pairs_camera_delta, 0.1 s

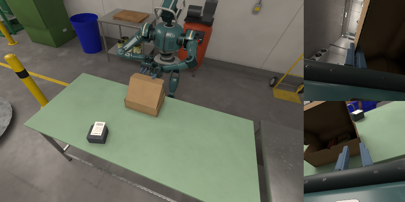R -94 -270 1436, -40 80 -45, -91 -27 33, 26. L 11 -182 1230, -36 56 -74, -9 77 63, 2. Base. Camera 1857, 2 -68 -74

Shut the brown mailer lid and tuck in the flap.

R: position x=+0 y=+0 z=+0 | L: position x=-1 y=+2 z=-1 rotation rx=-2.7 ry=-1.1 rz=+0.9 grip=-2 | base forward=+0 left=+0 turn_left=+0.0
